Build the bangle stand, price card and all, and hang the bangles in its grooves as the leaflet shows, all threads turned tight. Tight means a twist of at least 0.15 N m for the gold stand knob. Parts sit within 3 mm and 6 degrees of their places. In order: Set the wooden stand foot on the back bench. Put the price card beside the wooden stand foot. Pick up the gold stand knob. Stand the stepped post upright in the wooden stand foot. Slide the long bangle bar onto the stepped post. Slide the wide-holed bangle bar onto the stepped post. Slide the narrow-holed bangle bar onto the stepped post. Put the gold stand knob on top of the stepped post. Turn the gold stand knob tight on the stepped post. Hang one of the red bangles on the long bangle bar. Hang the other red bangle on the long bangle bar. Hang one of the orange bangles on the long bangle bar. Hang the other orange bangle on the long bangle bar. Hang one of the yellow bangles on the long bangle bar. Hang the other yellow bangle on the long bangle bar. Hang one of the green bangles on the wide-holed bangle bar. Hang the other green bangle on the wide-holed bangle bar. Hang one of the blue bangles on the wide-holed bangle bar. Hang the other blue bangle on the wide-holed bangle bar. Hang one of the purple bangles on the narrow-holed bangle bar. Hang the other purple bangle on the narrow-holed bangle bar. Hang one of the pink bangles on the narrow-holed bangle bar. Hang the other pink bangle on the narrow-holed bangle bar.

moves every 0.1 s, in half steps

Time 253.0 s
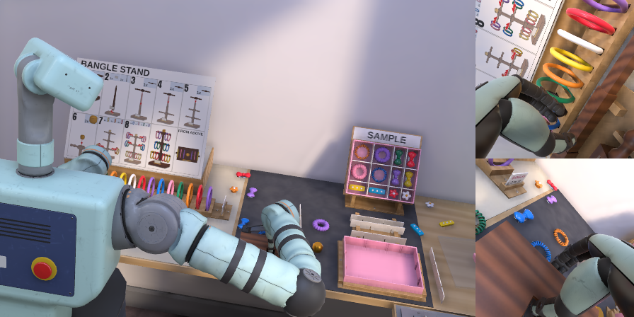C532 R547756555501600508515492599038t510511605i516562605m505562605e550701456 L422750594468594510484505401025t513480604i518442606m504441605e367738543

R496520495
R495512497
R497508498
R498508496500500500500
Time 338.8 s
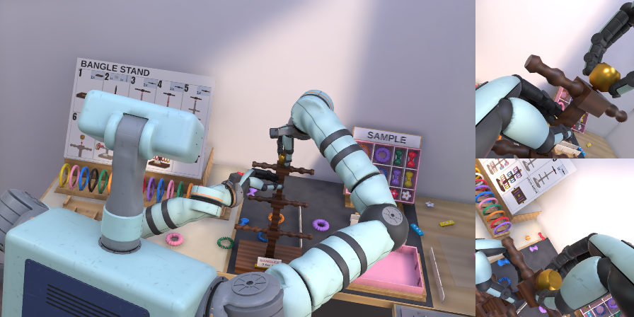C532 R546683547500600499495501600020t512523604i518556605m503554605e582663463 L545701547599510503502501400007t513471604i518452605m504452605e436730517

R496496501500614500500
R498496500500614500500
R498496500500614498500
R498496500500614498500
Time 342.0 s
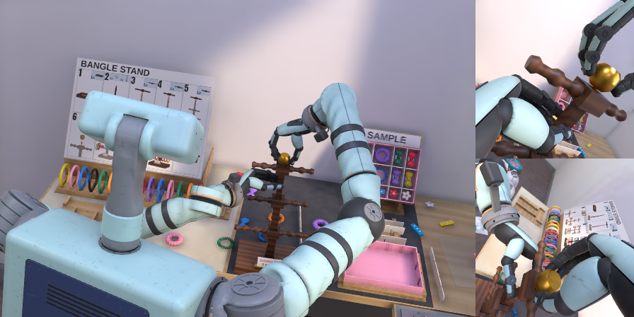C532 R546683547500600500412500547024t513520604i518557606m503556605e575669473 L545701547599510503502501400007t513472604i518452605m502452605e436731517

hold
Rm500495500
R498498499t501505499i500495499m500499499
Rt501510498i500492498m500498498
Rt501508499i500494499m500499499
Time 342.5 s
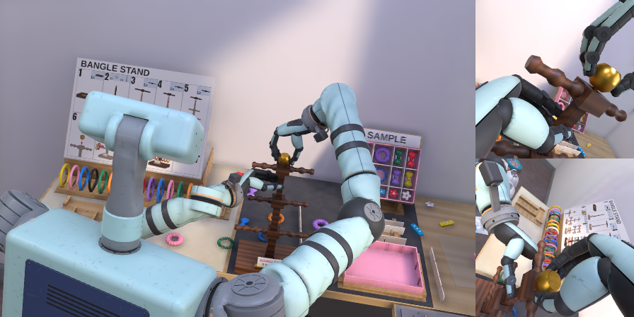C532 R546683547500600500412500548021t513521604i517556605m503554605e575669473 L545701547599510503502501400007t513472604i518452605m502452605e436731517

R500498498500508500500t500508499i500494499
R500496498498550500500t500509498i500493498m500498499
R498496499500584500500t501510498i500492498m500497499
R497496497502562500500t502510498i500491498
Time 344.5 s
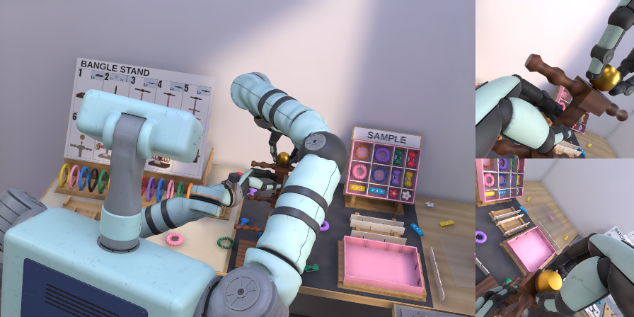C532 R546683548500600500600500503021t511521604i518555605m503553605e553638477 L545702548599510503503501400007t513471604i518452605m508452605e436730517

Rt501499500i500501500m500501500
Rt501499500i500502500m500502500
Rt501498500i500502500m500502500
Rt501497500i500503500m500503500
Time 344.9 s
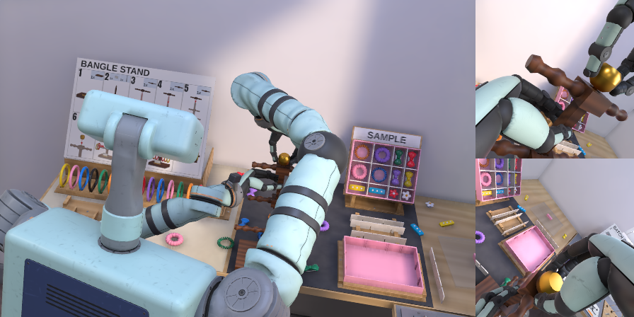C532 R546683547500600500600500502026t512519604i518558605m503556605e552638477 L545702547599511503502501400007t513472604i518452605m508452605e436730517

Rt500498500
R500496498t500500499
Rt500501500i500501500m500503500
R500498498500492500500t501500500i500501500 Lt504464479m496516491
R500500498500452500500m501503500
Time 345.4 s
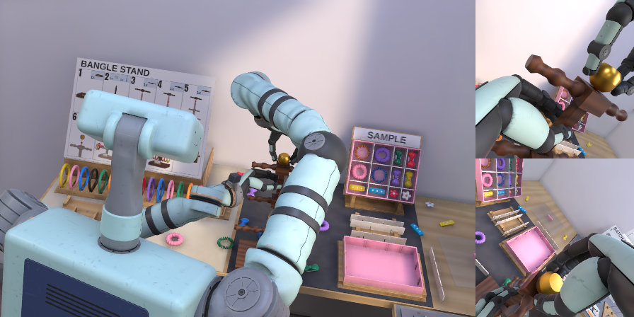C532 R546683548500600500600500505029t512518604i518560605m503560605e552638477 L545701547599510503502501400007t513472604i518452605m507452605e436730517

R499500496498408500500i500501500e590546472
R499498496500390500500
R501496496502388501500
R501496496500386502500
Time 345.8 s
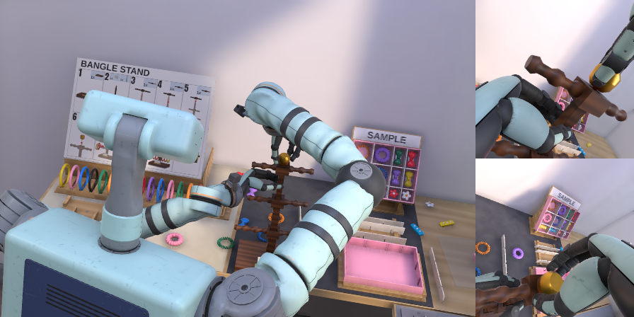C532 R546683547500600500569500573031t513518604i518561605m504561605e572649469 L545701547599511503502501400007t513472604i518452605m506452605e436730517

R499498496500384502500
R500498498500386502500
R500498498500386502500
R500498498500386502500
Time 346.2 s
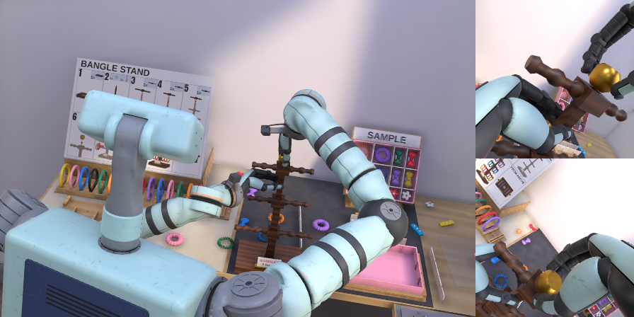C532 R546683547500600499488501599031t513518604i518561605m504561605e582664463 L545701547599511503502501400007t513472604i518452605m506452605e436730517

R500498498500386502500
R498498499500386502500
R496498499500394502500
R496498499500434502500
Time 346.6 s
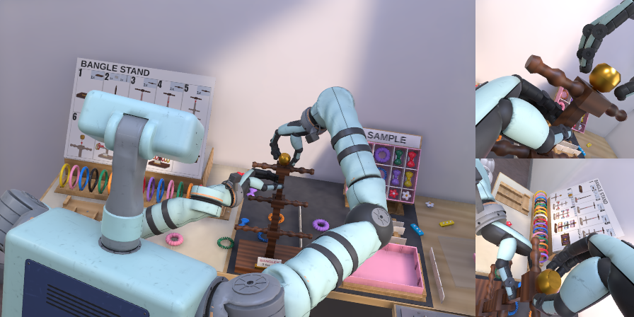C532 R546683547500600500418500557031t513518604i518561605m504561605e576669471 L545701547599511503503501400007t513472604i518452605m506452605e436730517

R496498499500476500500
hold
hold
Rt500502500i500497500m500498500
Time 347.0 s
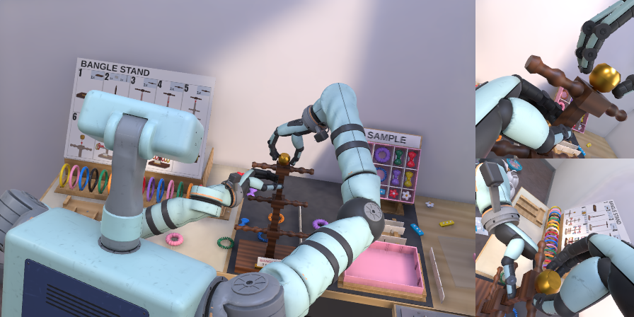C532 R546683547500600500412500548031t513518604i518561605m504561605e574669472 L545701547599510503502501400007t513472604i518452605m506452605e436730517

Rt500504500i500495500m500495500
Ri500495500
Rt500504500i500495500m500495500 Lt505464479
Rt500498500i500499500m500495500
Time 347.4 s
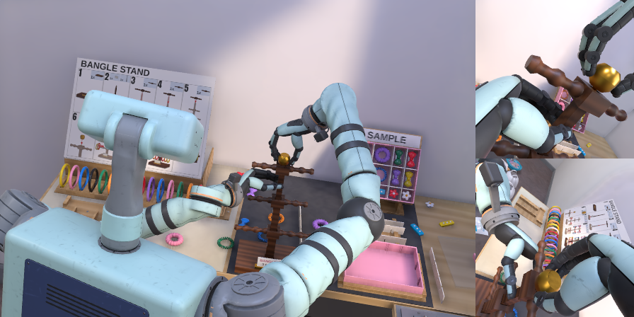C532 R546683547500600500412500548024t513520604i518557606m504556605e574669472 L545701547599510503502501400007t513472604i518452605m506452605e436730517

Rm500495500
Rt500501500i500497499m500501500
Rt501508499i500494498m500499499
Rt501513498i500491498m500498499
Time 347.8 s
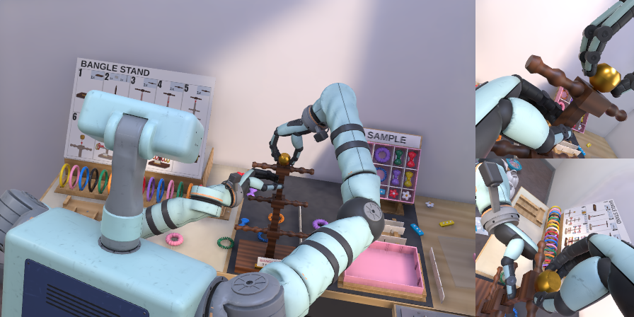C532 R546683547500600500412500548022t513520604i518556605m504554605e574669473 L545701547599510503502501400007t513472604i518452605m506452605e436730517

Rt501509498i500493498
R500496498500508500500t500507498
R500498498500550500500t501508498i499492498m500498499
R498496499500592498500t501510498i499491498m500497499
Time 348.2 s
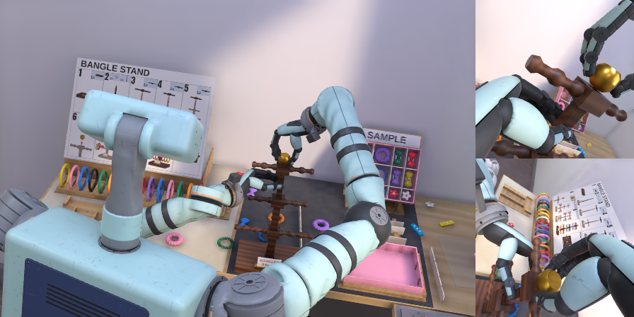C532 R546683547500600499428501569021t512521604i518555605m504554605e577670470 L545701547599510502502501400007t513472604i518452605m506452605e436730517

R497496497500610498500t502512498i499490498e534488461
R497496497502614500500t502514497i499490497m500497499
R496496501502614500500t503516496i499489497
R496496501500614500500
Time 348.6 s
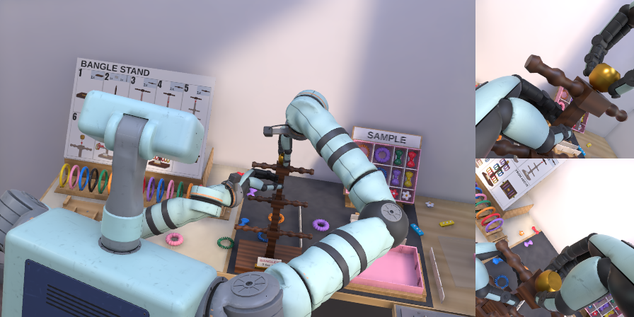C532 R546683547500600499495501600020t511521604i518554605m503553605e582663463 L545701547599511503502501400007t513472604i518452605m506452605e436730517

R496498501500614500500m500497499
R498498500502614500500
R498496500500614498500
R498496500500614498500
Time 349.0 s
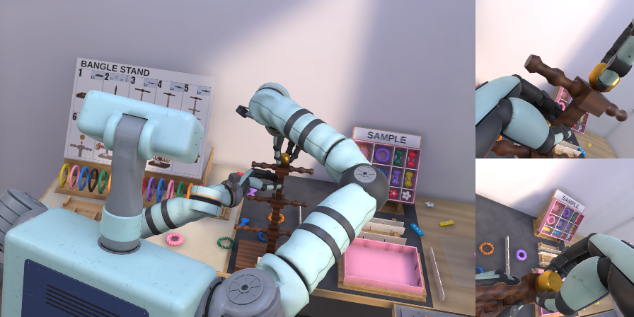C532 R546684547498600500580502560020t511521604i518554605m503553605e571648469 L545701547599510503503501400007t513471604i518452605m506452605e436730517

R498498499499614496500
R500496498499606496500t504512497i500492497
R498494499500566498500t501504499i500497499m500499499
R498494499500524498500t500499500i500501500m500501500
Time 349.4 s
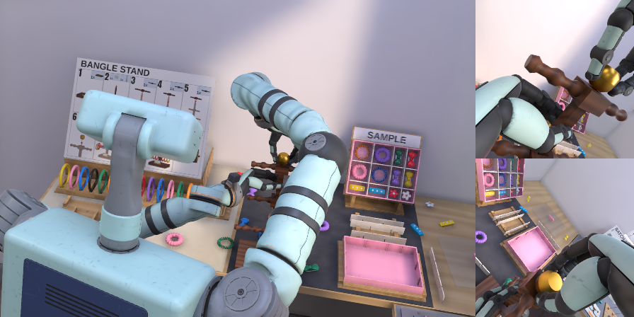C532 R546684548500600500600500503021t510521604i518555605m503554605e553638477 L545701548599510503503501400007t513472604i518452605m506452605e436730517

Rt500499500i500501500m500501500 Lt506464479
Rt501498500i500502500m500502500
R500496498t501498500i500502500m500502500
Rt501496500i500506500m500505500
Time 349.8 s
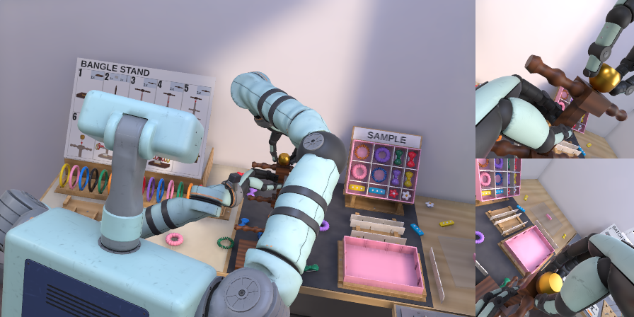C532 R546683548500600500600500502026t511518604i518557605m503557605e551638478 L545701547599510503502501400007t514472604i518452605m506452605e436730517

Rt501498500i500505500m500506500
Rt501500500i500503500m500504500
Rt501501500
R499498496500492500500t501501500
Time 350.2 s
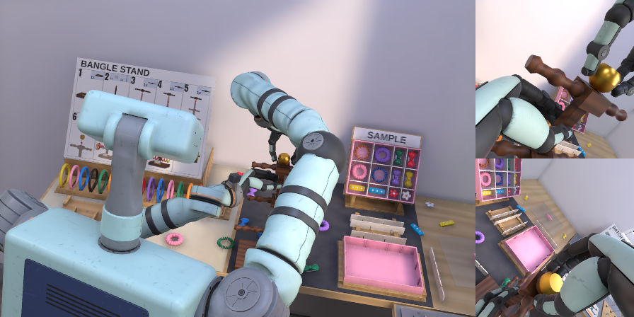C532 R546683548500600500600500503031t512517604i518561605m503561605e551638478 L545701547599510503502501400007t514472604i518452605m506452605e436730517

R499500496500450500500
R499498496500408502500t501500500
R501496496500390502500
R501496496500386502500e592580463
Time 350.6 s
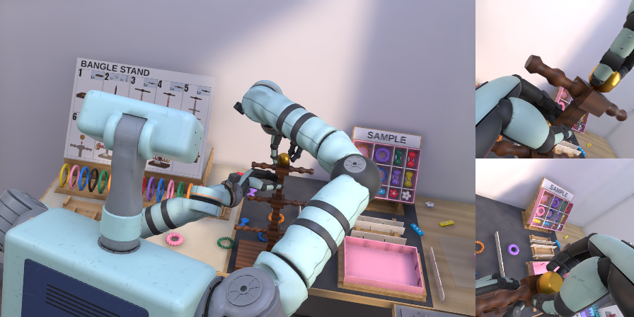C532 R545683547500600499576501565031t512518604i518561605m503561605e567645471 L545701547599511503502501400007t514472604i518452605m506452605e436730517

R500498498500386502500
R500498498500386500500
R500496498502386500500
R499498496502386501500
